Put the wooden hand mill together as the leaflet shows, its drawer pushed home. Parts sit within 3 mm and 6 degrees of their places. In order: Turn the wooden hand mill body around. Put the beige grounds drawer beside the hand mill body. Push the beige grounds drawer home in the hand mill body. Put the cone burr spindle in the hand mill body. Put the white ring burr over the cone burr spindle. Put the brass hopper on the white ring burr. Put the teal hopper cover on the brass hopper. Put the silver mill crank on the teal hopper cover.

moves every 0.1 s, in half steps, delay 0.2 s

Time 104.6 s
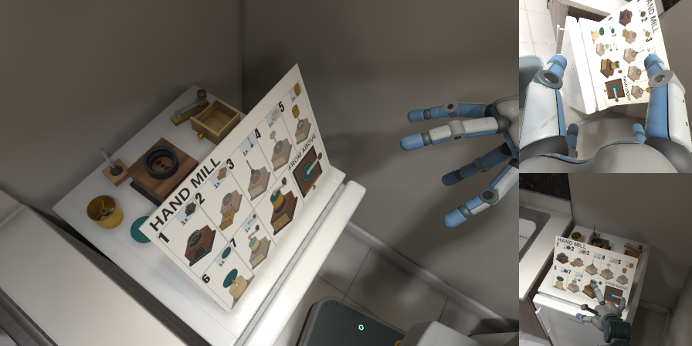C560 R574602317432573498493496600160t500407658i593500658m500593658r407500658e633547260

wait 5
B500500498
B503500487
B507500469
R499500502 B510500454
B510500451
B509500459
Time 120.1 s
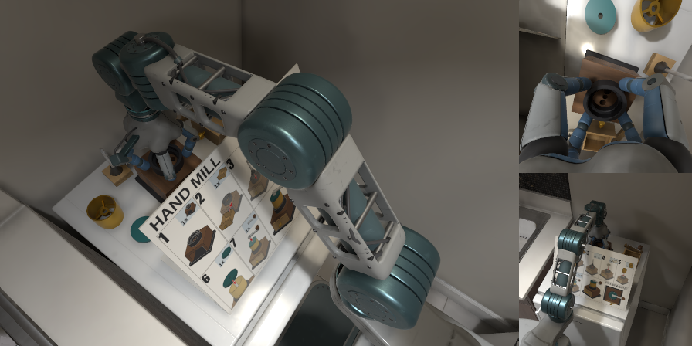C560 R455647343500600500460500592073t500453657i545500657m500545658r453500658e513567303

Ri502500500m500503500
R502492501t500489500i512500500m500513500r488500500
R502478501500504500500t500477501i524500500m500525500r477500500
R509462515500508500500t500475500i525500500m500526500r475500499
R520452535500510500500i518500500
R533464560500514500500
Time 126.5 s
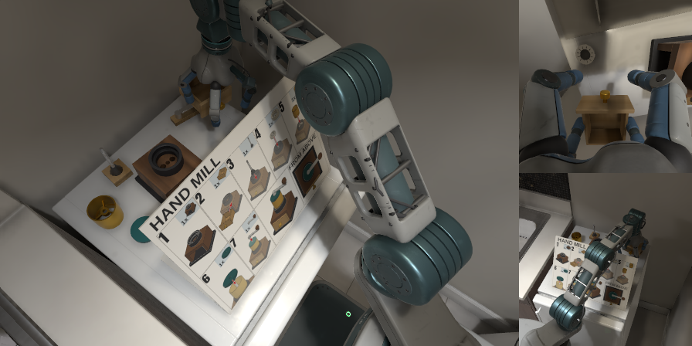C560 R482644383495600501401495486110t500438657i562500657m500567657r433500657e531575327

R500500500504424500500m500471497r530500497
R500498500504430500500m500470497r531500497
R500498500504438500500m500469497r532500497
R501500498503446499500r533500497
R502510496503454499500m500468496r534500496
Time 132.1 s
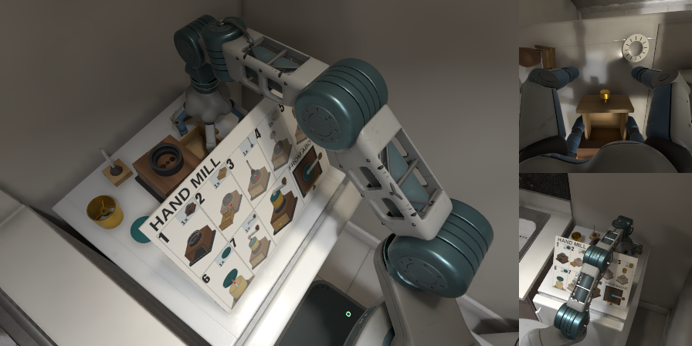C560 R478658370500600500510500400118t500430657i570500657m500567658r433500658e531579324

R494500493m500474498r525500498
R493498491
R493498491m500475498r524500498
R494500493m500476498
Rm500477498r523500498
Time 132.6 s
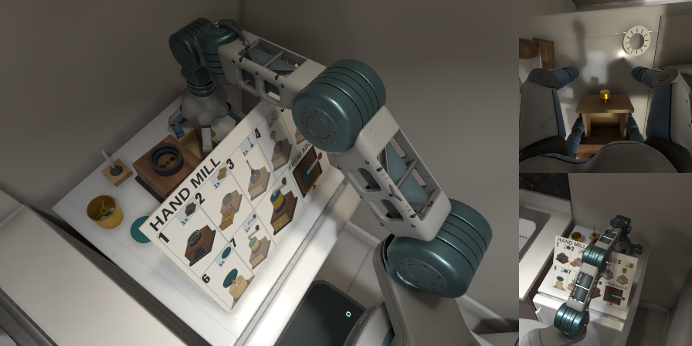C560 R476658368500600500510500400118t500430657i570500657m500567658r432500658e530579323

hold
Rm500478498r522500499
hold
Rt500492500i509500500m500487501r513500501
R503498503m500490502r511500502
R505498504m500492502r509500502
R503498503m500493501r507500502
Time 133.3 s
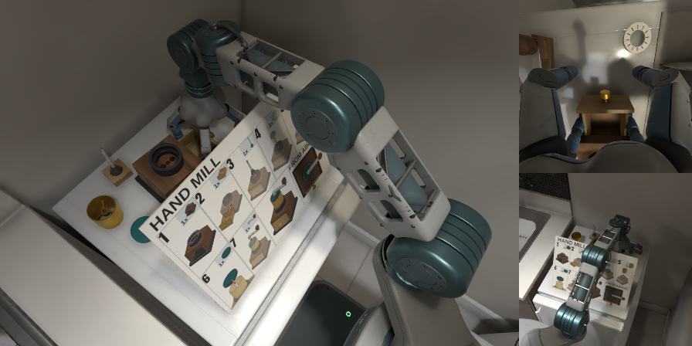C560 R475658368500600500510500401123t500425657i574500658m500568658r432500658e530579323

Rm500495501r505500501
Rm500497501r503500501
Rm500499500r502500500
Rm500499500r499500500
Rm500501500r498500500
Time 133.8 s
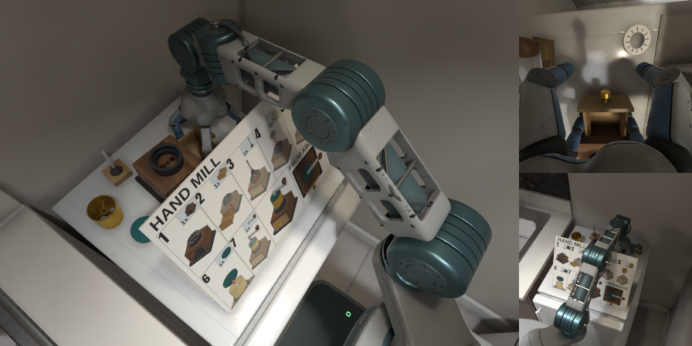C560 R476658368500600500510500400128t500422657i578500657m500569659r431500659e530579323

Rm500503500r497500500
Rm500504499r496500499
Rm500505499r495500499
Rm500506498r494500498
R502490501498500499500m500505499
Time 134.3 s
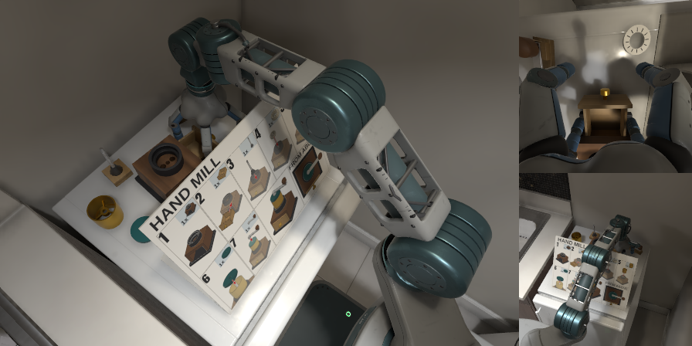C560 R476658368500600500510500400132t500422657i578500657m500573659r427500659e530579323

R505476504t500502500i499500500m500501499r499500499
R512470514499500502500t500513500i488500500m500489500r511500500
R520472524499500502500r512500500
R528482531497502501500t500512500i488500500m500488500r512500500
R531496535497502503500i488500500m500489500r512500500
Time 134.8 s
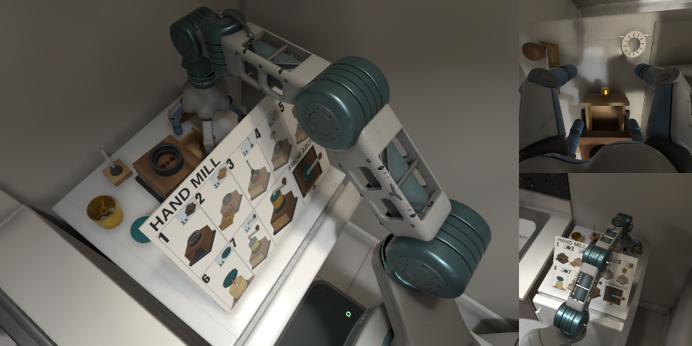C560 R477653370499600499510499400123t500430657i572500658m500572658r428500658e531578323

R529512534497502503500t500505500i495500500m500495500r505500500
R527524529t500505500i495500500m500495500r505500500
R518534519497500501500t500503500i497500500r503500500
R509536510497500501500t500506500i491500500m500491500r509500500
R503526503t500503500i496500500m500496500r504500500
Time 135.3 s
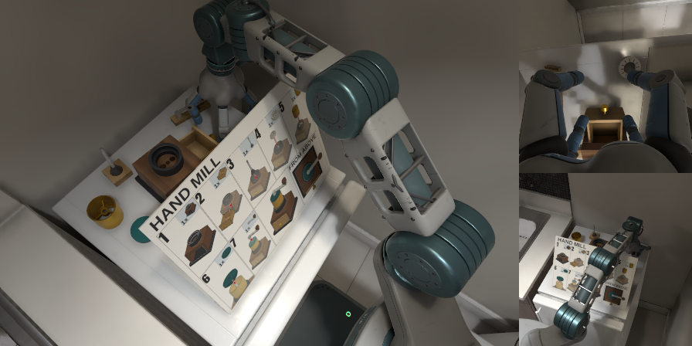C560 R485655378498600497509497400101t500441657i561500658m500560658r440500658e535579329

R500512500t500500501i500500499m500500499r499500500
R497502497499500502500t500498500i503500500m500503500r497500500
R492502492i502500500
R490504487497500501500
R488504486497500503500
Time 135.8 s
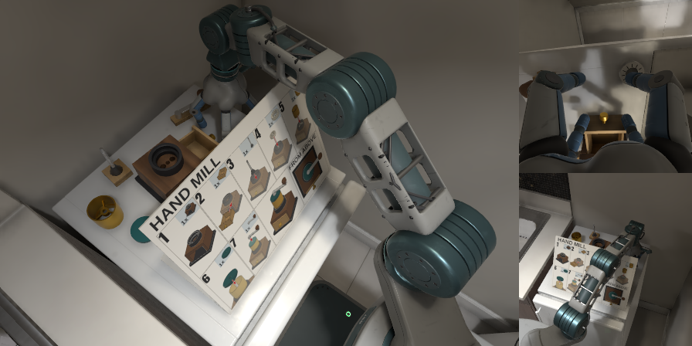C560 R485660379497600495509495400096t500442658i557500657m500557657r443500658e536581331

R488504486496500505500
R484502480496502505500
R479502474493500506500
R474502469491500507500
R474504469491500507500
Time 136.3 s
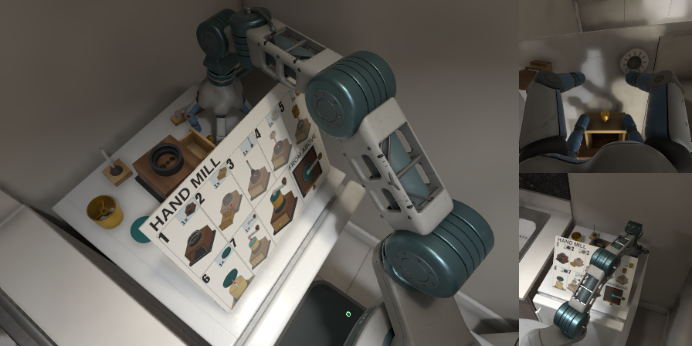C560 R482661374493599492508492401097t500442657i558500657m500558658r442500658e536581330

R476504470491500507500
R481502474493500506500
R486502483494500504500
R490500487496500505500
R493500491497500503500
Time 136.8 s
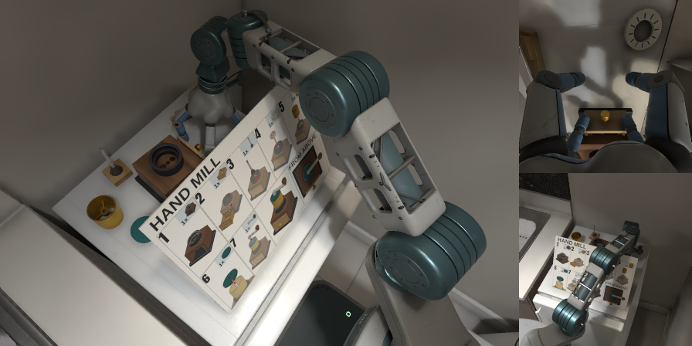C560 R475661366487598484509485402097t500442657i558500657m500558658r442500658e533581331

R500490500500500500500
R506478516506500496500
R506460522511498489500
R497444516514498487500
R489448506514498488500
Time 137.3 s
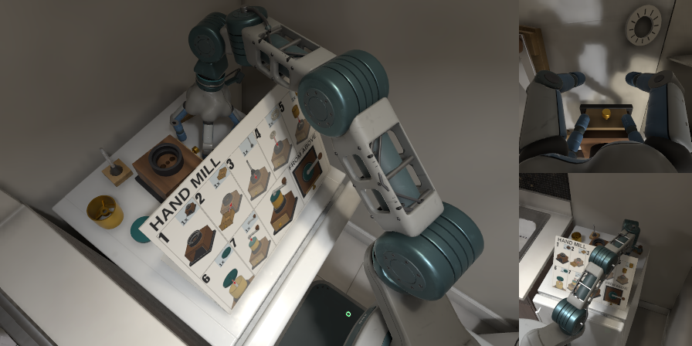C560 R475658368488598486509487401097t500442657i558500657m500558658r442500658e533580330

R491464501509498493500
R495480502
R497488501503500499500
hold
R500498500501500498500
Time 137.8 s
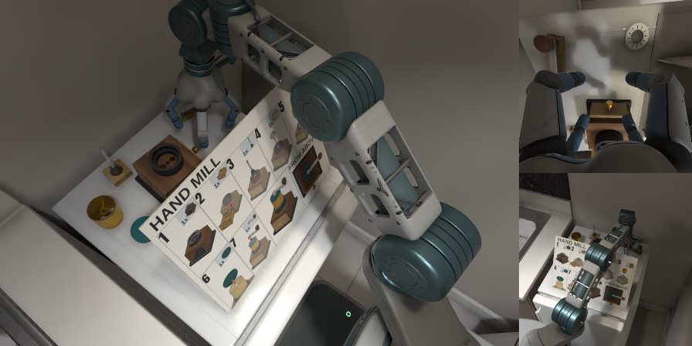C560 R473648370495600494510494401097t500442657i558500657m500558658r442500658e530578327

hold
hold
R501496498500502500500t500501500i499500500m500499500r501500500
R493482495501506503500t500512500i488500500m500488500r512500500
R481468488500512504500
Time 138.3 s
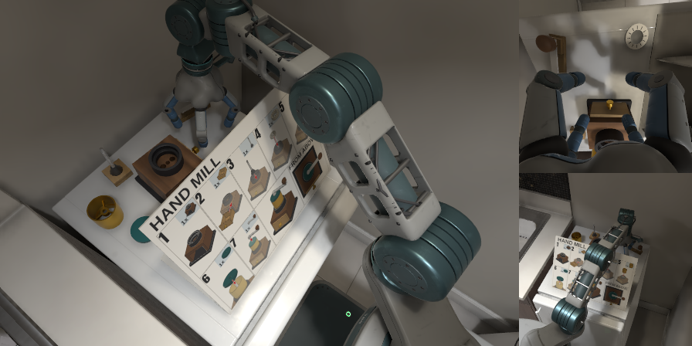C560 R473648369496600494510495401097t500442657i558500657m500558658r442500658e529578326

R464460478500522504500t500512500i488500500m500488500r512500500
R448464474501530507500t500512500i488500500m500487500r512500500
R442472473501534507500t500512500i488500500m500487500r512500500
R446478475501534509500t500512500i488500500m500487500r513500500
R445484476502534510500t500512500i488500500m500487500r513500500
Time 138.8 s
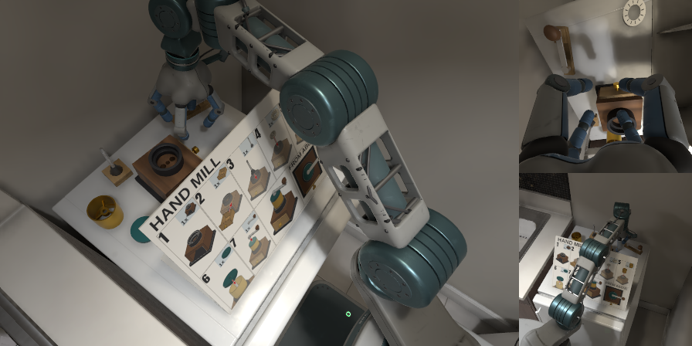C560 R463639364489599497488496401058t500462658i540500658m500539658r460500658e524574321

R449488476503534508500t500512500i488500500m500487500r513500500
R449492476503534508500t500502500i494500500m500498500r505500500
R448494478502536510500t500504499i493500498m500493498r507500498
R449496476502534510500t500504500i495500500m500496500r504500500
R449496476503534508500t500504499i496500498m500494498r505500498
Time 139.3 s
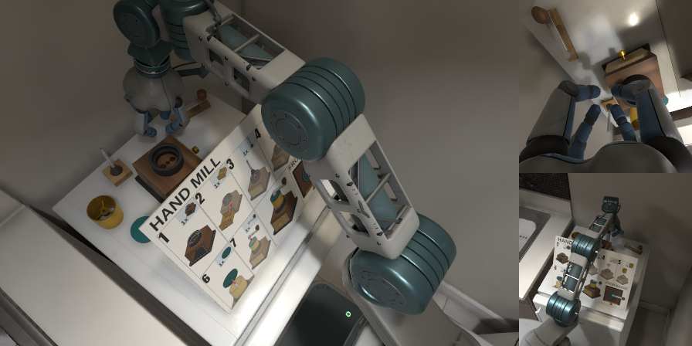C560 R448636358481598504457495410033t500474657i526500657m500526658r475500658e518571314

R446496475503534508500t500506497i491500496m500490496r509500496
R445500472502534510500t500501499i498500499m500498499r502500499
R441500470502534510500t500504499i495500498m500495498r505500498
R441502470503534508500t500506498i492500497m500492496r509500496
R443504469502528505500t500507497i490500495m500490495r510500495
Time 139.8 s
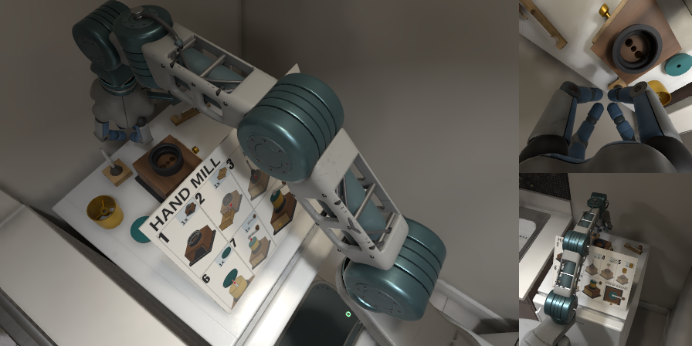C560 R435636352476597511433492426019t500480656i519500655m500518655r482500655e513571307

R453504473502520505500t500496502i505500503m500504503r496500503
R468502484502514505500t500493504i509500505m500510505r490500505
R481502490501508503500
R487500495m500505502
R493500497
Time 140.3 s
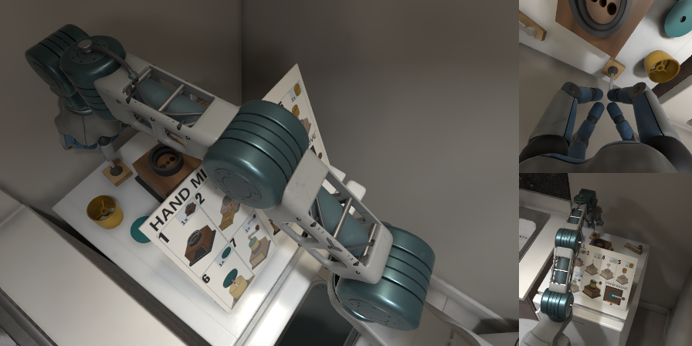C560 R423636346475595518420489441020t500480657i519500656m500518656r482500656e503575300

hold
hold
R499510497498502499500
R497522497497502497500
R496534498498500495500
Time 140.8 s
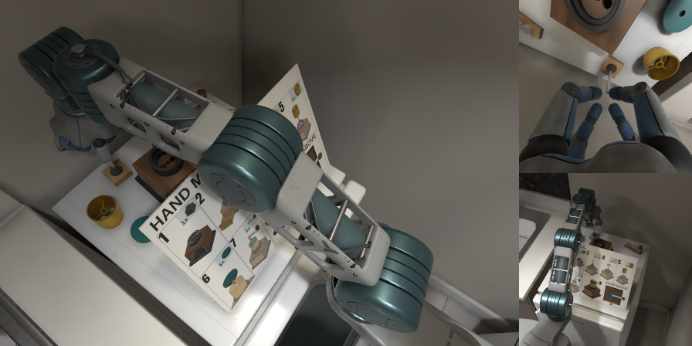C560 R422637345475595518419489442024t500479658i521500657m500521657r479500657e501576299

R498538499496500494500
R500540500496500494500
R499542502495500496500t500505500i496500500m500495500r504500500
R500536500497500497500
R498524499499500497500t500506500i495500500m500495500r504500500
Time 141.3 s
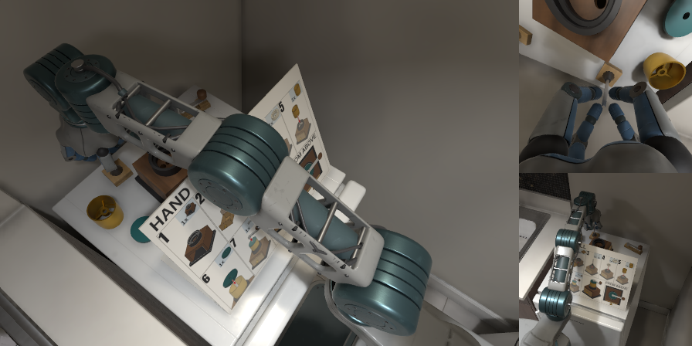C560 R421648345480597514418491443022t500480658i521500657m500521657r479500657e497582301

R498512499t500506500i495500500m500495500r504500500
Rt500506500i495500500m500495500r504500500
Rt500506499i495500500m500495500r504500500
Rt500506499i495500500m500495500r504500500
Rt500500499i495500500m500500499r504500500
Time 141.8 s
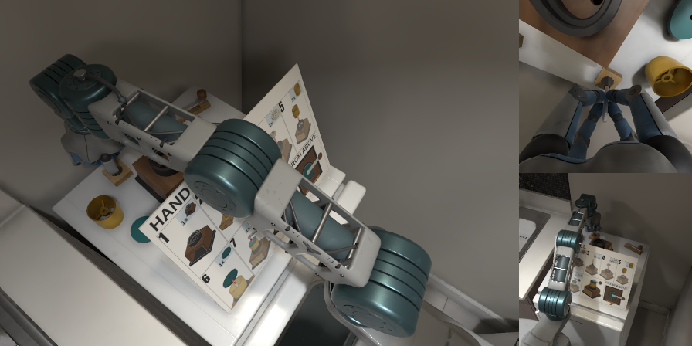C560 R421651345481597513418492443007t500488658i514500657m500514658r485500657e496584301

Ri500500499m500500499r505500500
R500500500t500503498i497500498m500496498r501500499
R500488500t500507498i493500497m500491497r505500497
R501472498t500506498i493500497m500492497
R502456496
